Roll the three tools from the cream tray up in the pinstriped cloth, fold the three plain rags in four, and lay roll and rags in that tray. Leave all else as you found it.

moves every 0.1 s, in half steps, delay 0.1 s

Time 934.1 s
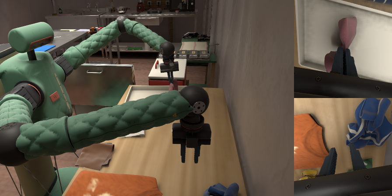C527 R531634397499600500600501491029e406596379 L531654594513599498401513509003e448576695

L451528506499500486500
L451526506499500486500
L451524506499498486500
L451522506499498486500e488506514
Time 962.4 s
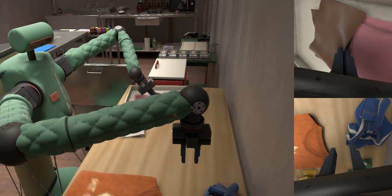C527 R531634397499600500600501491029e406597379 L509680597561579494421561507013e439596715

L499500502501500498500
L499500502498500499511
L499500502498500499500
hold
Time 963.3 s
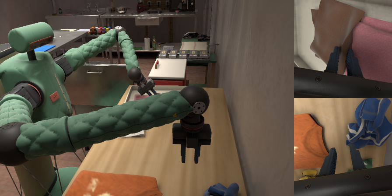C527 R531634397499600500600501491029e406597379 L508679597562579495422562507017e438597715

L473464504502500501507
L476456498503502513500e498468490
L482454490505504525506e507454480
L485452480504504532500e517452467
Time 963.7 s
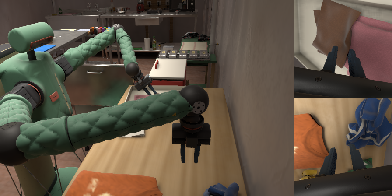C527 R530634397499600500600501491029e406597379 L504671596554584495417554509030e436590715

L483454473506504534503e524456462
L483454467507510529500e527460458
L481458463506516524504e527466458
L482460456506520521500e531468453
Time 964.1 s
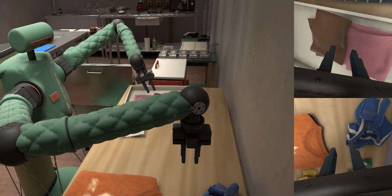C527 R531634397499600500600501491029e406597379 L501663590537593497408537516037e439583709

L482464453508520522500
L486468452507516519500
L486474454506514515503
L487480466504510511500
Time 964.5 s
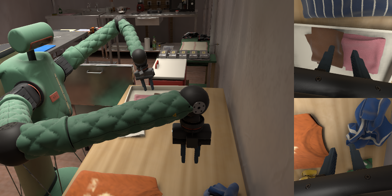C527 R531634397499600500600501491029e406597380 L497655579521598498407520531040e446575697

L491488480502506507500
L495494493
L497496500499502502500
hold
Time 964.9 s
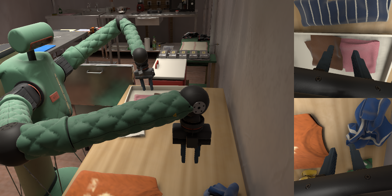C527 R531634397499600500600501491029e406597380 L496654576517598499408517534040e448574695

hold
L495500493500498500500
L490500481500496500507
L482500462500492503500e529488456
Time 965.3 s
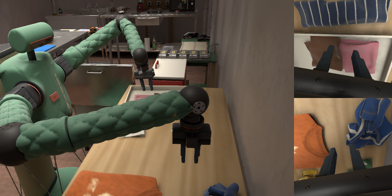C527 R531634397499600500600501491029e406597379 L495654574517599499407517533040e449574693

L475504448499488504514e534482440
L471508434498484506500
L466512428498482509507
L466516428498482509500
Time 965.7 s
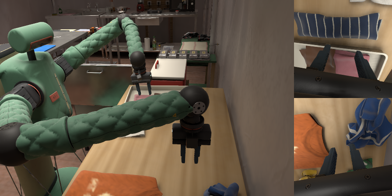C527 R531634397499600500600501491029e406597379 L490656560512599500403512523061e456570680

L465520427498482506507e545498418
L466520428498482506500e541498417
L465522427499482507504e541504417
L465526427499484507500e541512417
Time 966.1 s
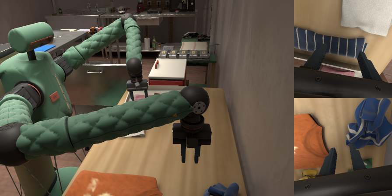C527 R531634397499600500600501491029e406597380 L483662544507600501401507509072e464568663

L465528427498488506504e538512417
L462532424498490506500e537516411
L460538423499490504504e538522407
L466546435499490504500e535528417
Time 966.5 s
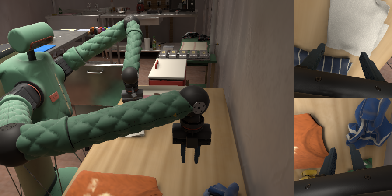C527 R531634397499600500600501491029e406596380 L475669527503600501400503500080e471570645

L474548453499490504500
L485554474
L494552492499498502500
L497540503
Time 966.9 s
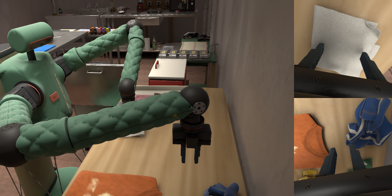C527 R531634397499600500600501491029e406596380 L472680520501600501400501495080e474573636

L497526503
L499512502
hold
hold
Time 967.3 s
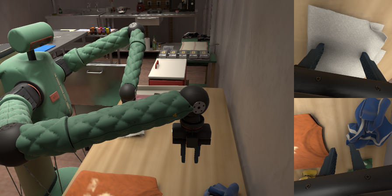C527 R531634397499600500600501491029e406596379 L472685520500600501400500495080e476578635

hold
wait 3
L497500500
hold
L497500503
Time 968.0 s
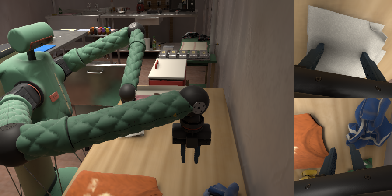C527 R531634397499600500600501491029e406596379 L471685520500600500400500495080e476578635

L497500503
L496502499500502500500
L488500490500512500500
L478500482497524500500
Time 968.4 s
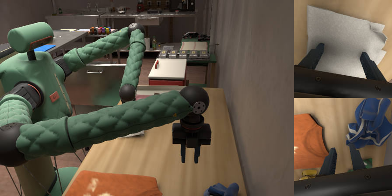C527 R531634397499600500600501491029e406596379 L471685519500600500400500499080e477578634

L475500477498528499500
L475500477500530500500
L475500474500530500500
L476500475498530499500
